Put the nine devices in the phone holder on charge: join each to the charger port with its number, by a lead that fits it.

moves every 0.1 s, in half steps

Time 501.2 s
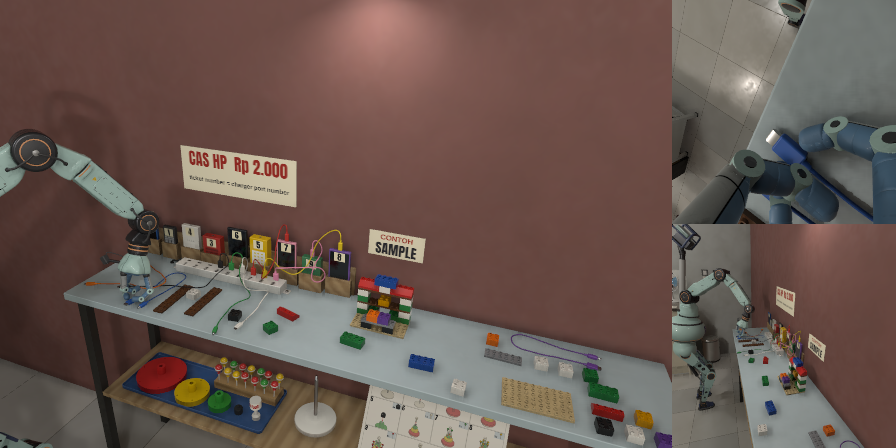C524 R345705569483591463541541582029t500528600i518511633m483506628e305585560

Rt500499498
Rt500499499
Rt500499499
R499502498501502502500t500500499
R499496496t500500499
R499496496498502501500t500501500
R499498498498502501500t500500501
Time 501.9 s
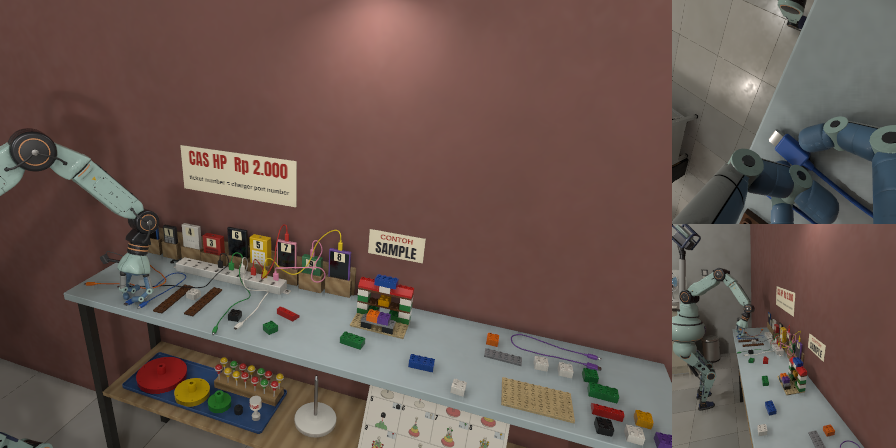C524 R345705569482591463542541581029t500528598i518511633m483508630e305585560

Rt500500502
Rt500500502
Ri496498501m505499501
Rt500500498
Rt500499498i493496495m505499501
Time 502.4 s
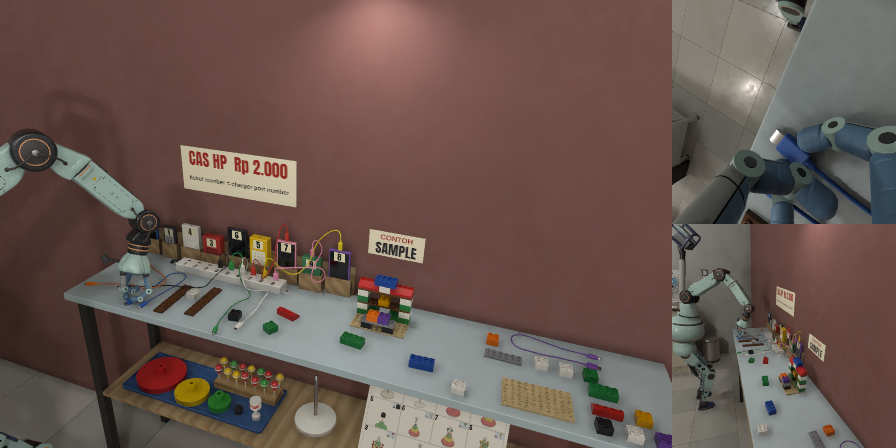C524 R345705569481591463542541581026t500528600i516510633m486507631e305585560

Ri493495495m505499501
Rt500499499i493496495m505498501
Ri493496495m507497495
Ri493497494
Rt500501501i495498496
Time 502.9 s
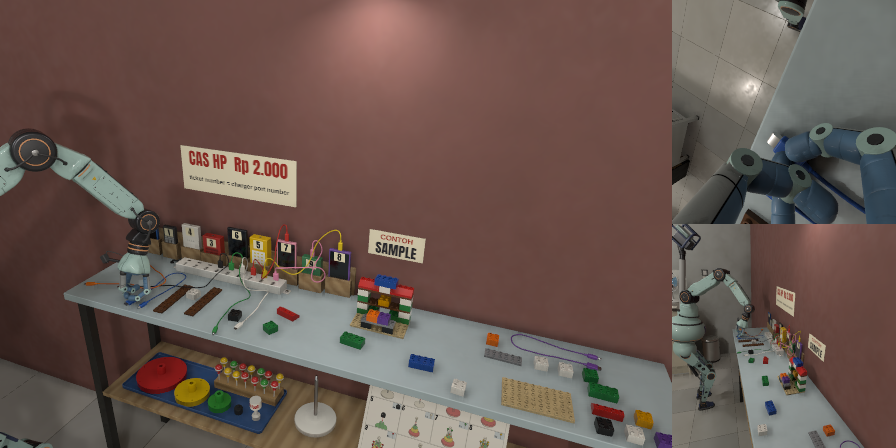C524 R345705569481591463542541581013t500527598i508504627m493503628e305585560

Rt500501502i497499498m503499498
Rt500501502
hold
Rt500499498
Rt500499498
hold
R500504500
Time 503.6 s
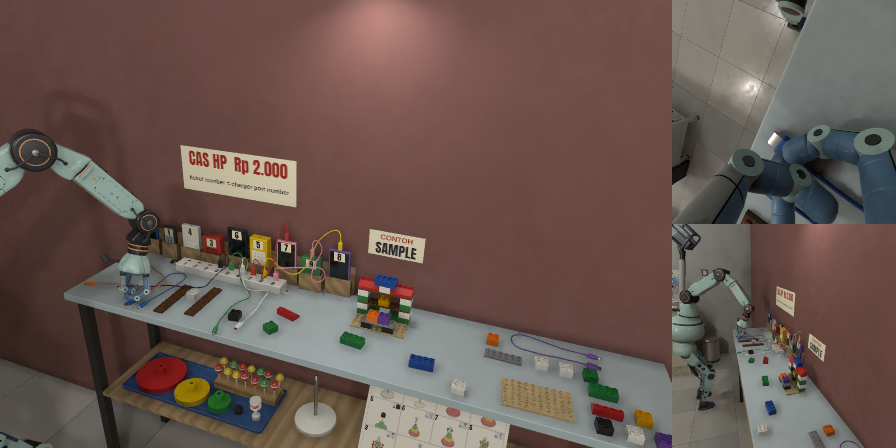C524 R345705569481591463542541581012t500527598i507504626m494503627e305585560

R500508500
R498508501
R498506501t500501501
R494504502t500501502
R488504504t500501502m502501499
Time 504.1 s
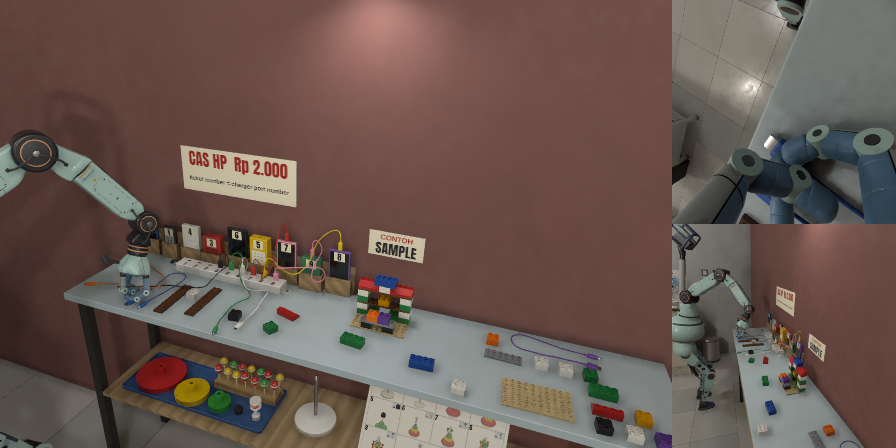C524 R344706569481591463542541581012t500528599i507503626m494501626e305586560

R484504505
R482504506t500499498
R486504505t500499499
Rt500499499
Rt500500499
Rm502502500
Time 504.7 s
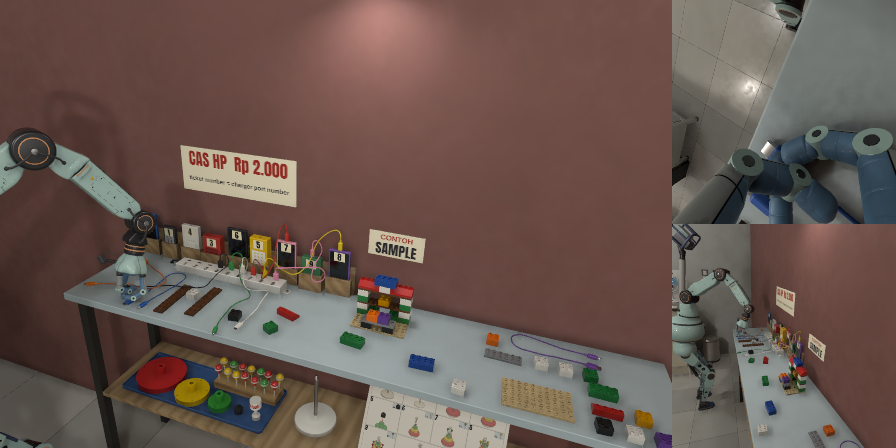C524 R342706570482591463542541581011t500527598i506503625m493501626e303585561

Rt500501500
Rt500500501m502501500
Rt500495510i503502507m497505507
R497496500t500469528i512507507m486512508
R497488500t500455530m484514508
R500478500t500459524m483515507
